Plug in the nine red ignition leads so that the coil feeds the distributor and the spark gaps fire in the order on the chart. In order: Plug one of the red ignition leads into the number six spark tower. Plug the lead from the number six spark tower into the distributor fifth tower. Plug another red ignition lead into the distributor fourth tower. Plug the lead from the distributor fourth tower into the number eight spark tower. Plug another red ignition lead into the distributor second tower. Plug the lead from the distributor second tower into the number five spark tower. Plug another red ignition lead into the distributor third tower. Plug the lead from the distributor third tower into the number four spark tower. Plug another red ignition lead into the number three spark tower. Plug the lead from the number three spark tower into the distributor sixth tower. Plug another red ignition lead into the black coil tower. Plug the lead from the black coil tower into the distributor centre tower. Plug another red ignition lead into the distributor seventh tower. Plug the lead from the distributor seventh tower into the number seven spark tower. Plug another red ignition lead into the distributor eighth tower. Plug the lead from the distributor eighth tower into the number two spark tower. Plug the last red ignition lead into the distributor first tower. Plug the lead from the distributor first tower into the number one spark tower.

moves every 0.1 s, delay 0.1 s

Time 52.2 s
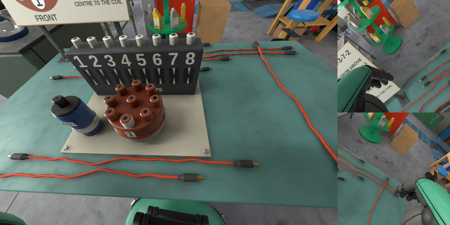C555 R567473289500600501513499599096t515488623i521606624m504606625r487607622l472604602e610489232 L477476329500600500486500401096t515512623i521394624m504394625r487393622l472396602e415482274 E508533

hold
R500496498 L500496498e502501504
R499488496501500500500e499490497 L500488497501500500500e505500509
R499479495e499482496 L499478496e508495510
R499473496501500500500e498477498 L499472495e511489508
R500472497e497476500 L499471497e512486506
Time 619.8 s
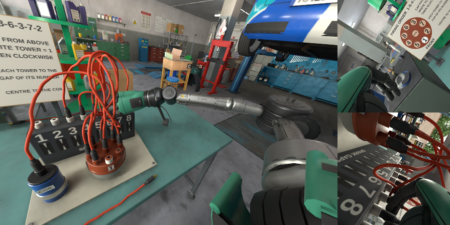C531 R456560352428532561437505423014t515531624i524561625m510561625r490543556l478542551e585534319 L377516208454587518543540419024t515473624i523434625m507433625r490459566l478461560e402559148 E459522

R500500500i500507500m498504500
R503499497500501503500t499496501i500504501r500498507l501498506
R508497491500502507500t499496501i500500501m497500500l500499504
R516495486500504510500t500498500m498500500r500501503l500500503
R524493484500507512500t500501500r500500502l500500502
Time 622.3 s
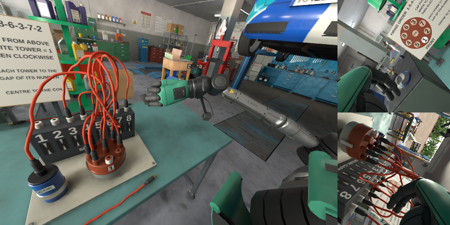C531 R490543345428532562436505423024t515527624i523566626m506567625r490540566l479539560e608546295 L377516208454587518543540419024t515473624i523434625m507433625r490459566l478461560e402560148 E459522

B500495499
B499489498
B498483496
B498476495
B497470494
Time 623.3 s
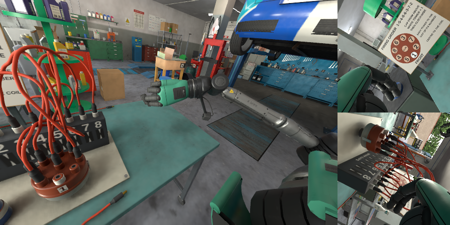C531 R490543345428532562436505423024t515527624i523566626m506567625r490540566l479539560e606546294 L377516208454587518543540419024t515473624i523434625m507433625r490459566l478461560e400560146 E459522

B495443488
B495440488
B494438487
B494437487
B494437487
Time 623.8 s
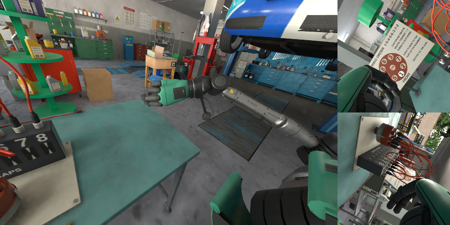C531 R490543345428532562436505423024t515527624i523566626m506567625r490540566l479539560e605546294 L377516208454587518543540419024t515473624i523434625m507433625r490459566l478461560e400560145 E459522

B494438488
B494439488
B494440488
B495443488
B495447489
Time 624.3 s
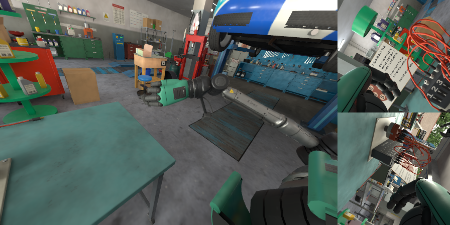C531 R490543345428532562436505423024t515527624i523566626m506567625r490540566l479539560e605546294 L377516208454587518543540419024t515473624i523434625m507433625r490459566l478461560e400560145 E459522

B495451490
B496455491
B497460492
B497465493
B497471494
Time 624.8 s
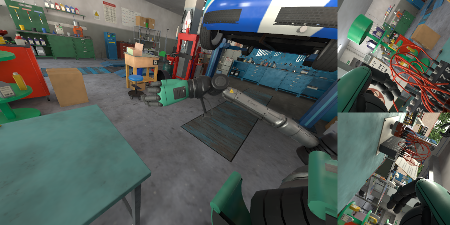C531 R490543345428532562436505423024t515527624i523566626m506567625r490540566l479539560e606546294 L377516208454587518543540419024t515473624i523434625m507433625r490459566l478461560e400560146 E459522

B498478496
B499484497
B499491498
B500496497
B503496488
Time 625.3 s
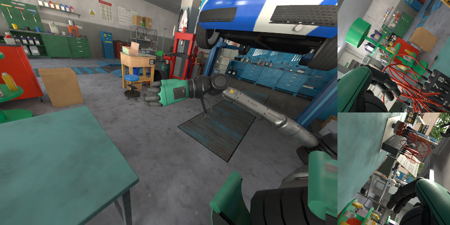C531 R490543345428532562436505423024t515527624i523566626m506567625r490540566l479539560e608546295 L377516208454587518543540419024t515473624i523434625m507433625r490459566l478461560e401560147 E459522

B507491473
B511485457
B515481445
B517477435
B518475429
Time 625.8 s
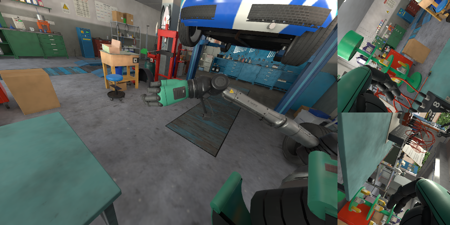C531 R490543345428532562436505423024t515527624i523566626m506567625r490540566l479539560e606546296 L377516208454587518543540419024t515473624i523434625m507433625r490459566l478461560e403560144 E459522

B518475428
B517477432
B515479439
B513482449
B510487463
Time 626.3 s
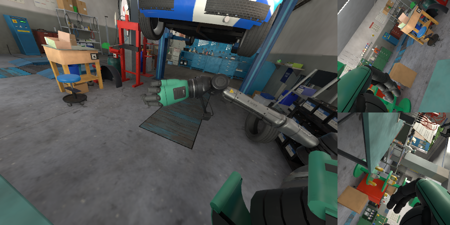C531 R490543345428532562436505423024t515527624i523566626m506567625r490540566l479539560e606546295 L377516208454587518543540419024t515473624i523434625m507433625r490459566l478461560e403559144 E459522

B505493479
hold
hold
hold
hold
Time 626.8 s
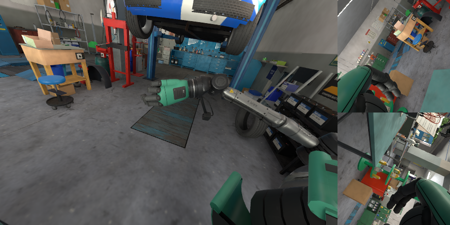C531 R490543345428532562436505423024t515527624i523566626m506567625r490540566l479539560e608546296 L377516208454587518543540419024t515473624i523434625m507433625r490459566l478461560e402560148 E459522

hold
hold
hold
E502500
E513500
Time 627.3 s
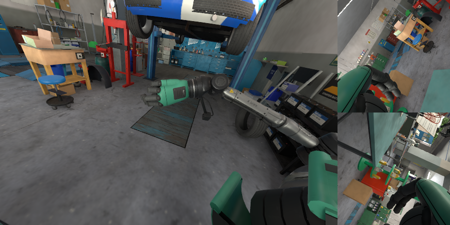C531 R490543345428532562436505423024t515527624i523566626m506567625r490540566l479539560e608546295 L377516208454587518543540419024t515473624i523434625m507433625r490459566l478461560e402560148 E459522

E535500
E563500
E593500
E620500
E643500
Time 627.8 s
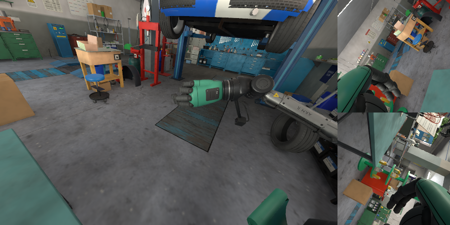C533 R522542343447532579418505443024t515527624i523566626m506567625r490540566l479539560e623545263 L377515242461587530519540410024t515473624i523434625m507433625r490459566l478461560e384559177 E475522

E659500
E667500
E668500
E662500
E649500
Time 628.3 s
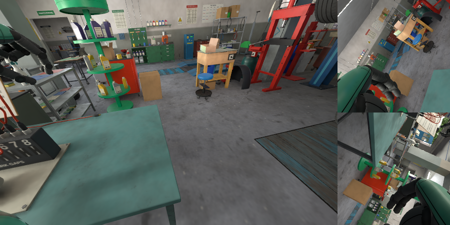C533 R600542288523532592403505522024t515527624i523566626m506567625r490540566l479539560e609545160 L428515327496587550447540425024t515473624i523434625m507433625r490459566l478461560e385559278 E523522

E628500
E602500
E571500
E541500
hold
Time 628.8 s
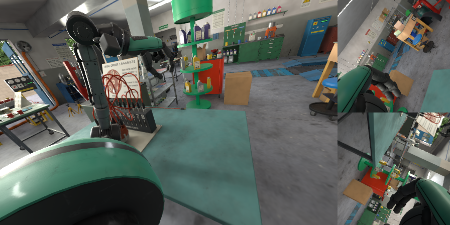C528 R617544221570532564432505573024t515527624i523566626m506567625r490540566l479539560e552546110 L496517350524587543414540468024t515473624i523434625m507433625r490459566l478461560e433560333 E558522

hold
hold
hold
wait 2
L500487500504501496500
L500476505508501492500
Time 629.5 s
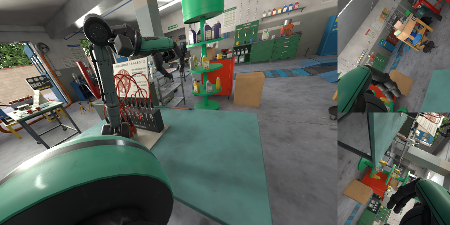C528 R617544216573532561435505576024t515527624i523566626m506567625r490540566l479539560e547547108 L501517350526587542413540472024t515473624i523434625m507433625r490459566l478461560e437561336 E560522

L502479524511499486500
L505492546512497481500
L509508560509493481500
L511519564505490484500
L513526563500488489500
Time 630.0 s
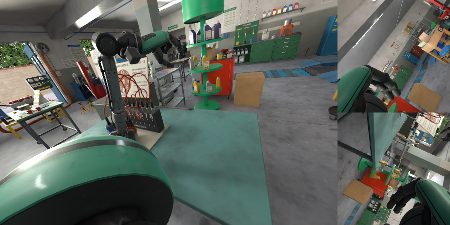C528 R617544216573532561435505576024t515527624i523566626m506567625r490540566l479539560e548547108 L504510367544570557427565477024t515473624i523434625m507433625r490459566l478461560e442571334 E560522

L514530561495487492500
L516531560490486496500
L518533560486485499500
L519533558481486502500
L518532554478487504500
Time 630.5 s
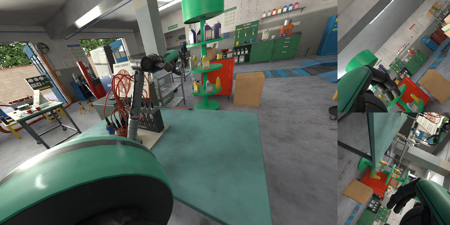C528 R617544216573532561435505576024t515527624i523566626m506567625r490540566l479539560e547547108 L512525399538572558443567453024t515473624i523434625m507433625r490459566l478461560e445577332 E560522

L514527544479489505500
L510523534480492506500
L507522529481493506500
L503523528482494505500
L502525527482494505500e542490511
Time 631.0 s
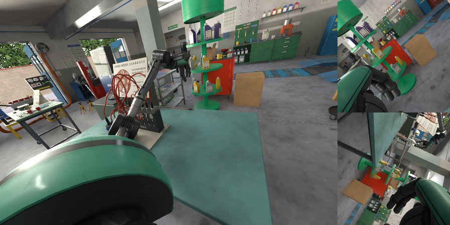C528 R617544216573532561435505576024t515527624i523566626m506567625r490540566l479539560e547547108 L519540420521593531448537423024t515473624i523434625m507433625r490459566l478461560e446555341 E560522

L505523522483496505500e550494509
L507519515487498505500
L504513508492499504500
L501506503496499502500
hold
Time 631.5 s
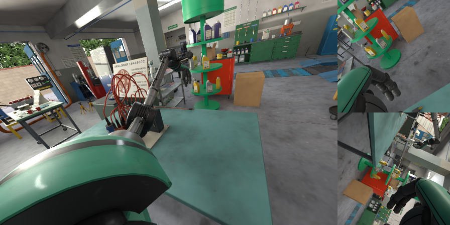C528 R617544216573532561435505576024t515527624i523566626m506567625r490540566l479539560e547547108 L520551429512599506450511414024t515473624i523434625m507433625r490459566l478461560e464549344 E560522

hold
hold
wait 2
L501499499
hold
hold
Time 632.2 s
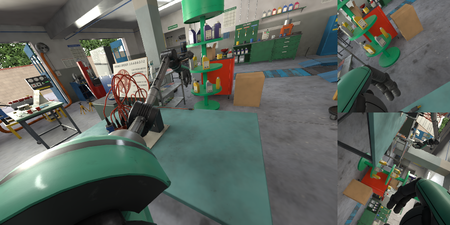C528 R617544216573532561435505576024t515527624i523566626m506567625r490540566l479539560e547547108 L521551429511599505451510414024t515473624i523434625m507433625r490459566l478461560e466549344 E560522

hold
hold
L500499500e490493500
Le484487501
Le483486500
Le487488500
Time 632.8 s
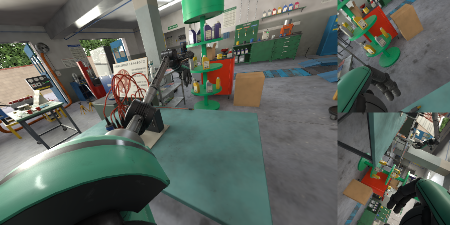C528 R617544216573532561435505576024t515527624i523566626m506567625r490540566l479539560e547547108 L521551429511599505451510414024t515473624i523434625m507433625r490459566l478461560e462546344 E560522

Le488489499
Le489488499
L499500500e491490499
Le492490499
Le493490499
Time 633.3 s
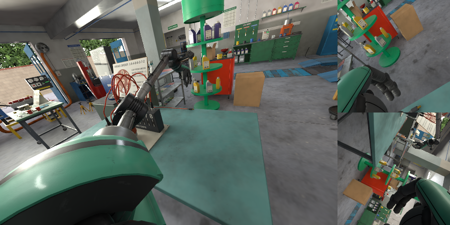C528 R617544216573532561435505576024t515527624i523566626m506567625r490540566l479539560e547547108 L521551429511599505451510414024t515473624i523434625m507433625r490459566l478461560e456540344 E560522

Le493488499
L500500500
Le495492499
L500501500e494491498
Le495490499
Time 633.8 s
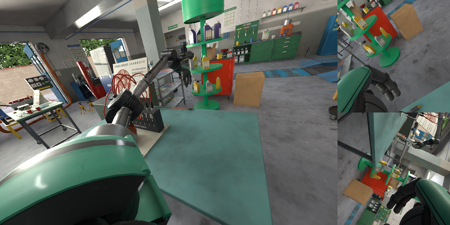C528 R617544216573532561435505576024t515527624i523566626m506567625r490540566l479539560e547547108 L521551429511599505451510414024t515473624i523434625m507433625r490459566l478461560e454535344 E560522

Le496491499
Re501498500 L500500500e496491498
Re501499500 Le497491498
Re501500500 Le497491498
L500500499
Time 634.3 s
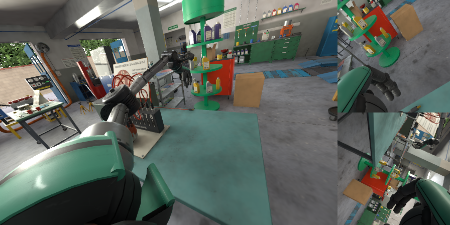C528 R617545216573532561435505576024t515527624i523566626m506567625r490540566l479539560e548547108 L521552429511599505451510414024t515473624i523434625m507433625r490459566l478461560e452531343 E560522

Re501500500 Le498491498
Le498488497
hold
L500500500e500494499
hold
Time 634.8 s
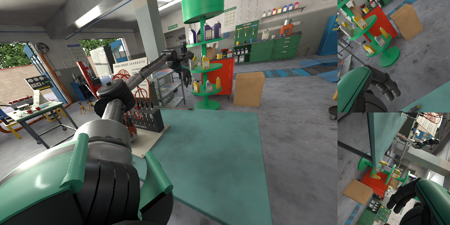C528 R617544216573532561435505576024t515527624i523566626m506567625r490540566l479539560e547547108 L521551429511599506451510414024t515473624i523434625m507433625r490459566l478461560e450526342 E560522

hold
hold
hold
R500501500 L500502500
R501507500e499497499 L501507500e502515503
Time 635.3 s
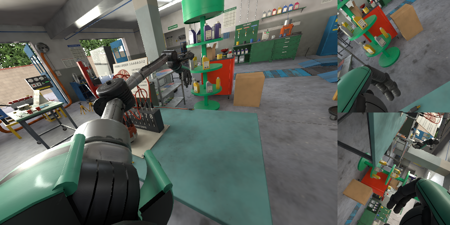C528 R617544216573532561435505576024t515527624i523566626m506567625r490540566l479539560e547547108 L521552429511599506451510414024t515473624i523434625m507433625r490459566l478461560e451525342 E560522

R501515500500500501500e498498499 L501515501e503531506
R501524502e497504500 L500525502499500501500e504540506
R502526502500500500500e496507501 L501527502e503541506
R501530500e496510501 L501530500e502543506
R501523499500500500500e496510502 L500523500e501534504
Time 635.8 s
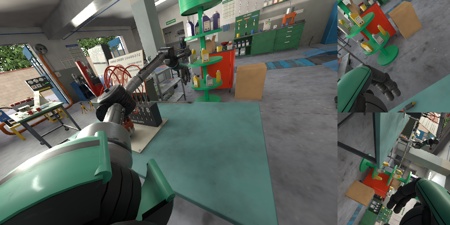C529 R613545214572533561434505575024t515527624i523566626m506567625r490540566l479539560e542536105 L516552426510599505451509413024t515473624i523434625m507433625r490459566l478461560e446529341 E560522

R500518499e497511502 L499518500500500500500e502529504
R500518500e497512503 L500516499e503528504
R500519500e496513503 L501519500e503530504
R500520500e495513503 L500518500e502530504
R500516500e495513504 L499517500e502528503
